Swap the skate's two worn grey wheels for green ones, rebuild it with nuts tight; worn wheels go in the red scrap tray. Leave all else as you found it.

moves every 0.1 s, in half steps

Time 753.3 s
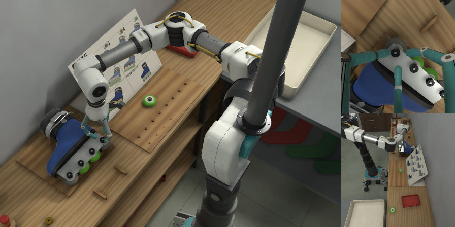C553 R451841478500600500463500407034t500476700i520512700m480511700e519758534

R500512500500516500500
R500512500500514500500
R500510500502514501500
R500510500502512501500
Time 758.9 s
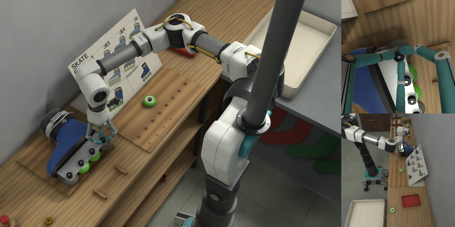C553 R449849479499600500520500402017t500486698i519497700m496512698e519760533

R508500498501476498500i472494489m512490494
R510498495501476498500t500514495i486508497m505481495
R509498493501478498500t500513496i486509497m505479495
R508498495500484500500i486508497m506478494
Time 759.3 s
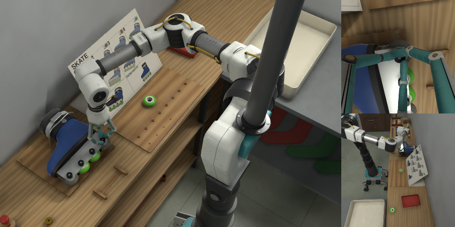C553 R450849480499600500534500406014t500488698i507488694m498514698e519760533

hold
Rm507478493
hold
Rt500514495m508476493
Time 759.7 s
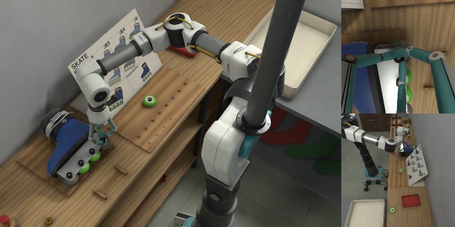C553 R450849480499600500538500407014t500487699i507488694m496513698e520759534

Rt500511496i490506498m510488495
R505498496t500504499i496502500m502494499
R505496496t500499500i500501500m500501500
Rt500499500i501501500m499500500
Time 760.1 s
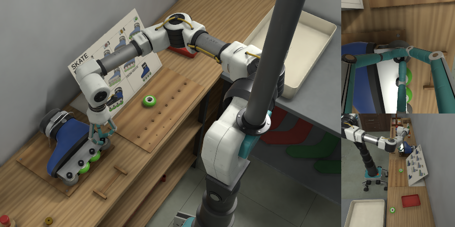C553 R450849479499600500538500407016t500485699i507487694m495513699e520759534

Rt500499499i502502500m498501499
Rt500499499i503502500
Rt500495500i507508502m493502500
Rt500489500i513518504m488501501
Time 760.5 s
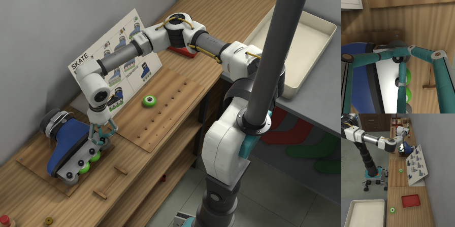C553 R451849479499600500537500407021t500482698i511490694m492515698e520759534

Rt500491501i513520505m488499501
Rt500497501i509517504
Ri502507502m497498501
Rt500502500m498499500
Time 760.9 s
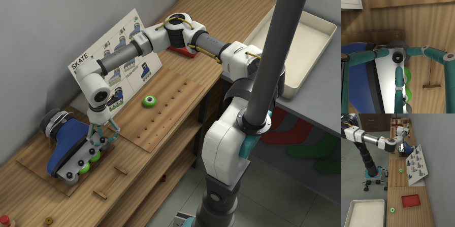C553 R450849479499600500537500407038t500474700i523512699m479513700e520759534

Rm499499500
Ri499500500
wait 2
R501498498501512498500
R501498498501526498500
R501498498500548500500
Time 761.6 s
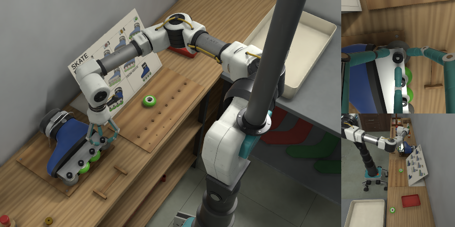C553 R450849479500600500532500405037t500475699i522512699m479513699e519760533

R502498497500568500500e503502502
R502498497500586500500
R501500498500596500500
R499500497500594500500
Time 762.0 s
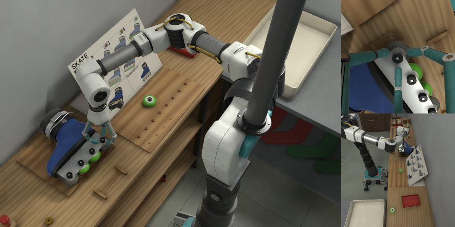C553 R451849479500600500486500401037t500475699i522512699m479513699e520760533

R501500498500584500500
R499498497500566500500
R499498497500546500500t500503500i498499500m502499500
R499498497500526500500t500505500i496498500m504498500
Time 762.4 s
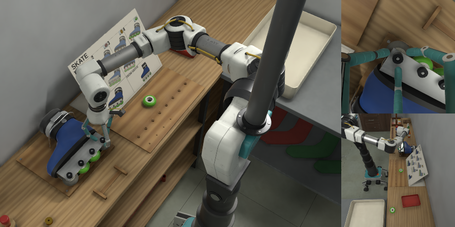C553 R450849479500600500445500416036t500476699i521512699m479512699e520762533

R502498497t500505500i496498500m504498500
Rt500505500i496498500m504497500
Rt500505500i496498500m504497500
Rt500505500i496498500m504498500
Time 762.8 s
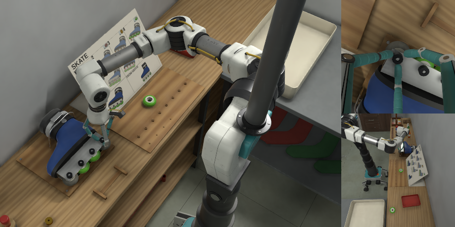C553 R451849479500600500441500419023t500483699i516509699m484509699e520762533

Rt500501500i496498500m504498500
Rt500499500i496498500m500500501
Ri496498500
Rt500504499i497499499m504498498
Rt500509497i491495496m511494495
Rm511494496
Rt500509497i489494496m512493496
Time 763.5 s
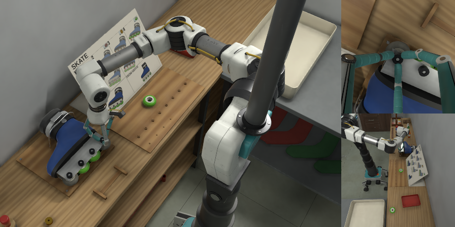C553 R451849479500600500441500419017t500485699i512507699m487508699e520762533

Rt500510497i487493495m514492495
Rt500511496i486492494m515491494
Rm516491494
Rt500512496i485492494
hold
R499496497500498500500m517490493
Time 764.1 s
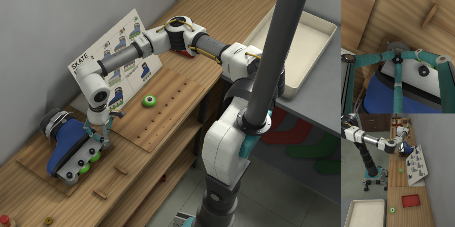C553 R451849479500600500441500419016t500486699i511506699m487508699e520762533

R499498497500484500500t500512496i484491493m518490493
R499498497500468500500t500513496
R499498497500458500500i483491493
R499498497500454500500i482492493m518490493
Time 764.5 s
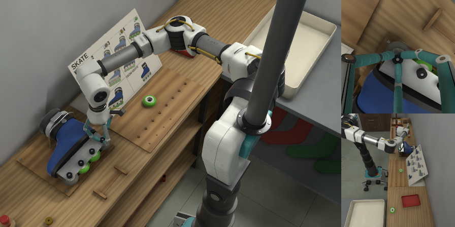C553 R451849479500600500454500411016t500486699i511506699m487508699e520762533

R499498497500460500500t500515495i480491492m520488492
R499498497502468501500
R499498497502474501500
R499498497500476500500
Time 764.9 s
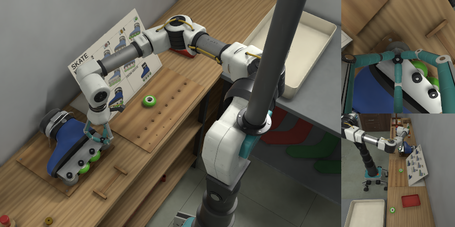C553 R451849479500600500474500404015t500486699i511506699m487508699e520761533

R499498497500478500500
R499498497500478500500
R499498497500478500500
R499498497500476500500
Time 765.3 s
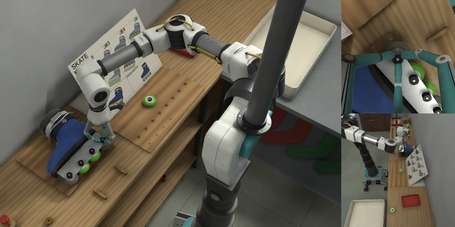C553 R451849480500600500487500401015t500486699i511506699m487508699e520761533

R499498497500476500500m521489492
R499498497502476501500
R499498495502478501500
R499498495500478500500
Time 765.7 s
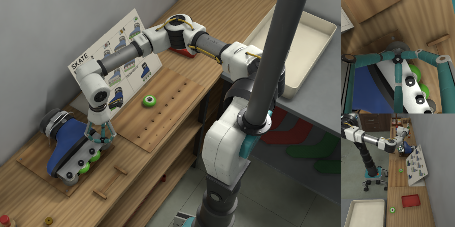C553 R451849480500600500501500400015t500486699i511506699m488508699e520761533

R500498496500476500500
R499498497500476500500i479491492
R500498496500476500500
R500498496500478500500
